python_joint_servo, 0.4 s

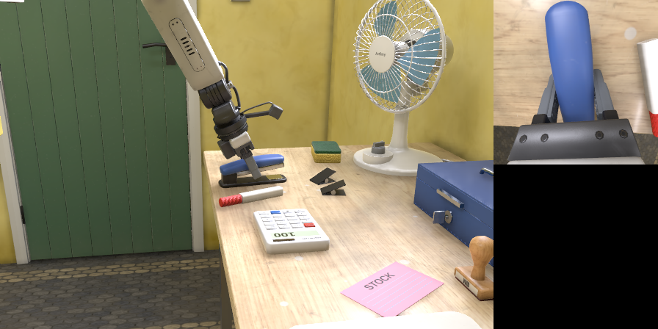R joints -39 64 82 -48 17 -105, 587 331 31, 42 6 -91, 14 -99 0, 35. Camera 437 -625 352, 14 94 -30, 99 -14 0
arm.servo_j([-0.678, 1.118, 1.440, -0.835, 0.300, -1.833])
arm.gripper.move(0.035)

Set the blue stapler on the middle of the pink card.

arm.servo_j([-0.666, 1.066, 1.479, -0.801, 0.293, -1.883])
arm.gripper.move(0.025)
